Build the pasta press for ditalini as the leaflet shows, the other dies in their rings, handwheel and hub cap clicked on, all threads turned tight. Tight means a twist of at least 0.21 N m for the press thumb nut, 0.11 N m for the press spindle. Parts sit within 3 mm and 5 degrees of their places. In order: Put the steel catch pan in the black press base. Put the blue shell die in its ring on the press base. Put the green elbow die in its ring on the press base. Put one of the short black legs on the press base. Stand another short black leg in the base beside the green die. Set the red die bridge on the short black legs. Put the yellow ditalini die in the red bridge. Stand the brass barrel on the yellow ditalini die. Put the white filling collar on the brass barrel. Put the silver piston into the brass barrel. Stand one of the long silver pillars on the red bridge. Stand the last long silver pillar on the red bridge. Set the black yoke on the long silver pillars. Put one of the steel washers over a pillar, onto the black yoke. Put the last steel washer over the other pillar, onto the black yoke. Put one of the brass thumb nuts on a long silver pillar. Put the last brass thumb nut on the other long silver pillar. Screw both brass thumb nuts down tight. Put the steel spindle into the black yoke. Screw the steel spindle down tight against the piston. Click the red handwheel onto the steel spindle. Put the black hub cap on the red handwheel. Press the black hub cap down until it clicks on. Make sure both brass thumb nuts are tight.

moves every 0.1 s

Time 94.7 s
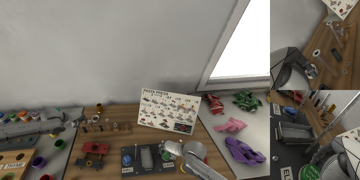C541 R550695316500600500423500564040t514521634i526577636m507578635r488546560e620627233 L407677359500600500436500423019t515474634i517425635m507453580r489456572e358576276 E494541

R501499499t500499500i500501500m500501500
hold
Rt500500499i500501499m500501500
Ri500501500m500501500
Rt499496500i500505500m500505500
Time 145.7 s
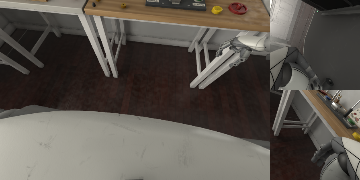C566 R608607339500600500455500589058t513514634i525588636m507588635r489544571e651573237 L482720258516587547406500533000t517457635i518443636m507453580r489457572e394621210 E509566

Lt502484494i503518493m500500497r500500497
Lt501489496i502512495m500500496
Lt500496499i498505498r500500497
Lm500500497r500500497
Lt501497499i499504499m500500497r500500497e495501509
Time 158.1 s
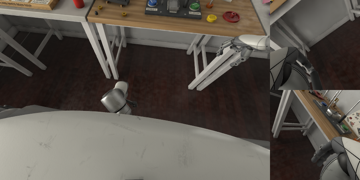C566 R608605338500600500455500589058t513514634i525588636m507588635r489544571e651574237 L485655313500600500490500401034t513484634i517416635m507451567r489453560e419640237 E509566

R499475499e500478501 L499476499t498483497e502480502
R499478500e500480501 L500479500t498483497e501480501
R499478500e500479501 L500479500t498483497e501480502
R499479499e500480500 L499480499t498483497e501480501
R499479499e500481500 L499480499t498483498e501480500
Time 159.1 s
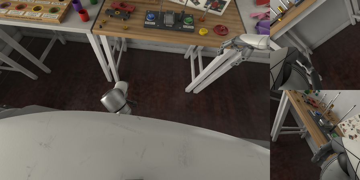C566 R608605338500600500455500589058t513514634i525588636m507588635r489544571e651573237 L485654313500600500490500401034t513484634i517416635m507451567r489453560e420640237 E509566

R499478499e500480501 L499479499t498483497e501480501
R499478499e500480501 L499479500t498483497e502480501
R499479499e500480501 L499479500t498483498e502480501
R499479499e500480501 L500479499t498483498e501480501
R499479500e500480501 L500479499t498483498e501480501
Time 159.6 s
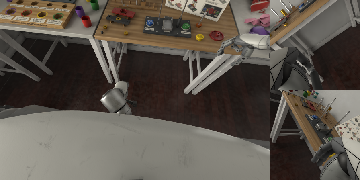C566 R608605338500600500455500589058t513514634i525588636m507588635r489544571e651573237 L485654313500600500490500401034t513484634i517416635m507451567r489453560e420640237 E509566

R499479499e500481501 L499480499t498483497e500480501
R499479499e500481500 L499480499t498483497e500480501
R499479499e500480500 L499479499t498483497e501480501
R499479499e500480501 L499479500t498483497e501480501
R499479499e500481501 L499480500t498483497e501480501
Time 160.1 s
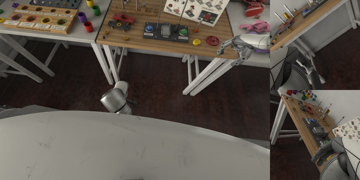C566 R608605338500600500455500589058t513514634i525588636m507588635r489544571e651573237 L485654313500600500490500401034t513484634i517416635m507451567r489453560e420640237 E509566

R499479499e500481501 L499480499t498483498e501480501
R499479499e500481501 L499480499t498483498e501480501
R499479499e500481501 L499480499t498483498e501480501
R498480499e500481501 L499480499t498483497e501480501
R498480499e500481501 L499480499t498483497e500480501
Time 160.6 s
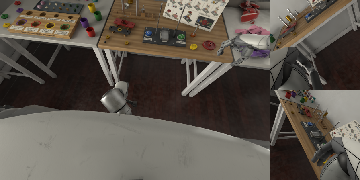C566 R608605338500600500455500589058t513514634i525588636m507588635r489544571e651573237 L485654313500600500490500401034t513484634i517416635m507451567r489453560e420640237 E509566

R499479499e500480501 L499480500t498483497e501480501
R499478499e500480501 L499479500t498483497e501480501
R499479499e500480501 L499480499t498483497e501480501
R499480499e500481501 L499480499t498483498e500480501
R499478499e500480501 L499479499t498483498e501480501
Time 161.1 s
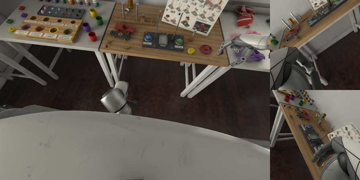C566 R608605338500600500455500589058t513514634i525588636m507588635r489544571e651573236 L485654313500600500490500401034t513484634i517416635m507451567r489453560e420640237 E509566

R499478499e500480501 L499479499t498483498e501480501
R499479499e500480501 L499479499t498483497e501480501
R499480499e500481501 L499480499t498483497e501480501
R498479499e500481501 L499479499t498483497e501480501
R498479499e500481501 L499480499t498483497e501480501
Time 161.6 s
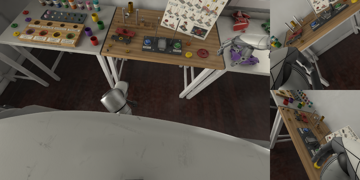C566 R608605338500600500455500589058t513514634i525588636m507588635r489544571e651573236 L485654313500600500490500401034t513484634i517416635m507451567r489453560e420640237 E509566

R499480499e500481501 L499480500t498483497e501480501
R499481499e500481500 L498481499t498483498e500480501
R499482499e499482500 L499483499t498483498e500480500
R499484499e499484500 L499486499t498483498e499480499
R499488499e499488500 L499489499t498483497e499485500
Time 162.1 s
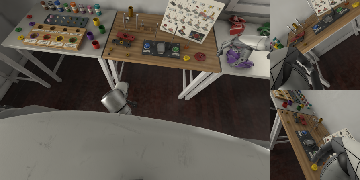C566 R608606338500600500455500589058t513514634i525588636m507588635r489544571e651574236 L485656313500600500490500401034t513484634i517416635m507451567r489453560e419640237 E509566

R498492499e499493501 L498492499t498483497e500491501
L499495499t498483497e501497501
R499497499 Lt498483497
R499498499 Lt498483497
Lt498483498
Lt498483498
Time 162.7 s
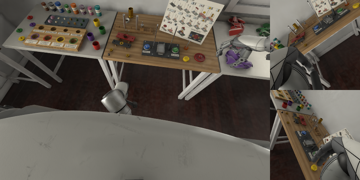C566 R608607338500600500455500589058t513514634i525588636m507588635r489544571e651573236 L485656313500600500490500401034t513484634i517416635m507451567r489453560e419639237 E509566

Lt498483498
Lt498483497 B502500500
Lt498483497 B507500500
Lt498483497 B514500500
Lt498483497 B521500500
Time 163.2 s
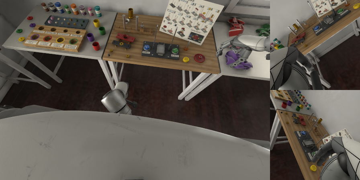C566 R608606339500600500455500589058t513514634i525588636m507588635r489544571e651573238 L485656314500600501490501401034t513484634i517416635m507451567r489453560e419639238 E509566

Lt498483497 B528500500
L499500502t498483498 B535500500
Lt498483498 B540500500
Lt498483498 B545500500
Lt499483497 B551500500
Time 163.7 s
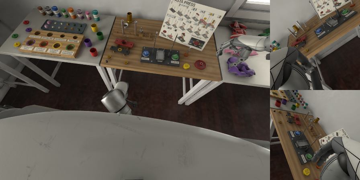C566 R608607339500600500455500589058t513514634i525588636m507588635r489544571e651573237 L485656313500600500490500401034t513484634i517416635m507451567r489453560e419639237 E509566

Lt499483497 B555500500
Lt499483497 B558500501
Lt498483497 B561500501
Lt498483498 B563500500
Lt498483498 B564500500
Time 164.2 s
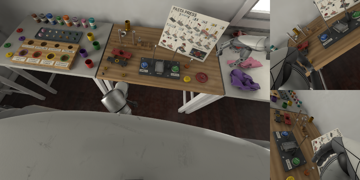C566 R608607339500600500455500589058t513514634i525588636m507588635r489544571e651573237 L485656313500600500490500401034t513484634i517416635m507451567r489453560e419639237 E509566

Lt498483498 B564500500
Lt499483497 B564500500
Lt499483497 B563500500
Lt499483497 B561500500
Lt499483497 B558500500
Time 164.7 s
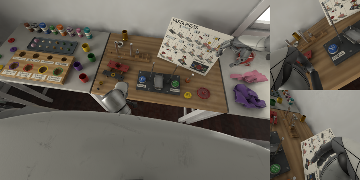C566 R608607338500600500455500589058t513514634i525588636m507588635r489544571e651573236 L485656313500600500490500401034t513484634i517416635m507451567r489453560e419639236 E509566

Lt499483498 B554500500
Lt499483498 B550500500
Lt498483498 B545500500
Lt499483497 B540500501
Lt499483497 B534500501
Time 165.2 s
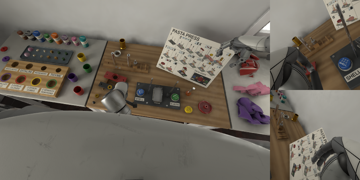C566 R608607338500600500455500589058t513514634i525588636m507588635r489544571e651573235 L485656312500600500490500401034t513484634i517416635m507451567r489453560e419639236 E509566

Lt499483497 B527500500
Lt499483497 B521500500
Lt499483498 B514500500
Lt499483498 B507500500
Lt499483498
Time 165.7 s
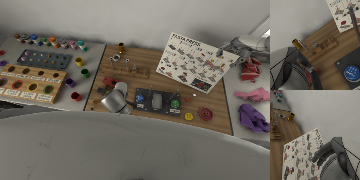C566 R608607338500600500455500589058t513514634i525588636m507588635r489544571e651573235 L485656312500600500490500401034t513484634i517416635m507451567r489453560e418638235 E509566

Lt499483497
Lt499483497
Lt499483497
Lt499483497
Lt499483498
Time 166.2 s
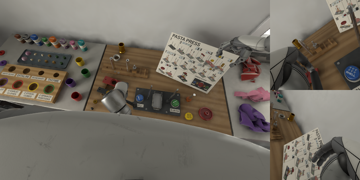C566 R608607339500600500455500589058t513514634i525588636m507588635r489544571e651573236 L485656313500600500490500401034t513484634i517416635m507451567r489453560e419639237 E509566

Lt499483498
Lt499483498
Lt499483497
Lt499483497
L499503500t499483497
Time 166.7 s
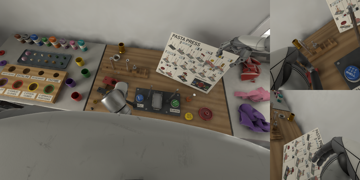C566 R608607338500600500455500589058t513514634i525588636m507588635r489544571e651573236 L485656313500600500490500401034t513484634i517416635m507451567r489453560e419639237 E509566

L499508500t499483497
L499516499t499483498
L499525498t499483498
L499532499t499483498
L499535499t499483497e492497495
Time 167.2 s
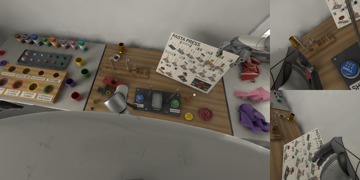C566 R608607338500600500455500589058t513514634i525588636m507588635r489544571e651573236 L485667313500600500490500401034t513484634i517416635m507451567r489453560e416638234 E509566

L499535499t499483497e492497497
L499535499t499483497e495498497
L499532499t499483497e498499498
L499528499t499483498
L499521499t499483498
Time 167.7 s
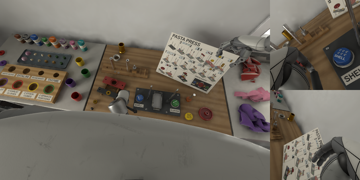C566 R608607338500600500455500589058t513514634i525588636m507588635r489544571e651573236 L485685313500600500490500401034t513484634i517416635m507451567r489453560e414637232 E509566

L499515499t499483498
L499509500t499483497
L499505500t499483497
L499502499t499483497
Lt499483497
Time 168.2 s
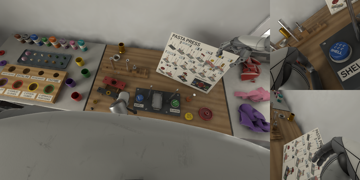C566 R608607338500600500455500589058t513514634i525588636m507588635r489544571e651573236 L485690313500600500490500401034t513484634i517416635m507451567r489453560e414637232 E509566

Lt499483498
Lt499484498
Lt499484498
Lt499483497
Lt499483497
Lt499483497
Lt499484498
Lt499484498
Lt499484498
Lt499483498
Lt499489499i501511499
Lt500497500i500502500
Lt500501500i500499500
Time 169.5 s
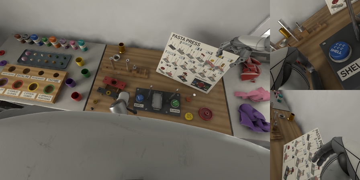C566 R608607339500600500455500589058t513514634i525588636m507588635r489544571e651573236 L485690313500600500490500401035t513485634i517415636m507451567r489453560e414637232 E509566

hold
Lt500501500i500499500
hold
Lt499503500i500497500
Lt499507500i500492500m500501505r500502504
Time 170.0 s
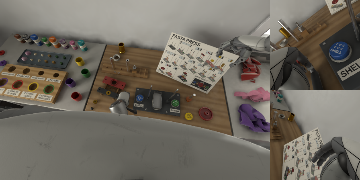C566 R608607339500600500455500589058t513514634i525588636m507588635r489544571e651573236 L485690313500600500490500401040t512488634i517412636m507451568r489453560e414637232 E509566

Li500492500m500502508r500501506
Lm500502508r500501506
Lt500501500m500500506r500501506
Li499500500m500500505r500502505
hold
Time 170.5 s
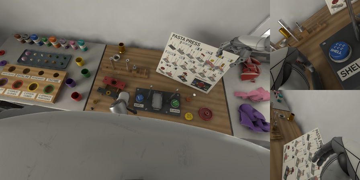C566 R608607339500600500455500589058t513514634i525588636m507588635r489544571e651573236 L485690313500600500490500401048t511493634i516405636m507453579r489456570e414637232 E509566

hold
L499492499r500500501
L499484499t500499500i500501500
L499478498500503501500t500496500i500504500
L499478498500506502500t501493500i500507500e492499509
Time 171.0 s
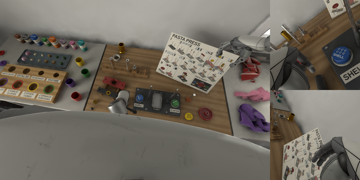C566 R608607339500600500455500589058t513514634i525588636m507588635r489544571e651573236 L485683313499600500487500401044t512491634i516408636m507453580r489457571e414637232 E509566

L499485497501511504500t501490500i500510500
L498494496502516505500t501490500i500511500
L499499495502518505500t501491500i500511500
L499500495502519505500t501492500i500505500
L499500494502519505500t500498500
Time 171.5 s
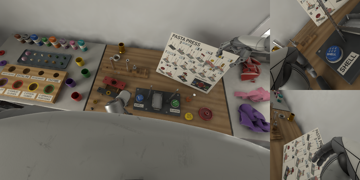C566 R608607338500600500455500589058t513514634i525588636m507588635r489544571e651573236 L485681311491599506457501410024t514477634i516421636m507453580r489456571e405634239 E509566

L499500494502519505500t500499500i501507499r500500499
L498501494503518505500t500502500i500503500r500501500e479492520
L498501495504518504500t500498500r500500501
L498500494504519504500t500495499i500503499r500499500
L499500494503519504500t501488498i501511498m500500498r500499497
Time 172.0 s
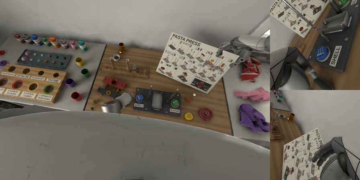C566 R608606338500600500455500589058t513514634i525588636m507588635r489544571e651573236 L484681308485597517429501430018t514475634i517427635m507453580r489456571e394630248 E509566

L498500494504518504500t500498500i500499500m500500501r500500499
L498500494505518503500r500501501
L498501494504519503500
L498501494504519503500r500500501
L498500494505519502500
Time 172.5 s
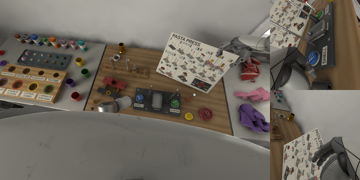C566 R608607338500600500455500589058t513514634i525588636m507588635r489544571e651573236 L484681306487594530409500458019t515474634i517424635m507453581r489457571e385624257 E509566

L498500494506518501500
L497500494506518501500e485485520
L496501494505519501500e485484522
L496501495505519501500e487484520
L497501495505518501500
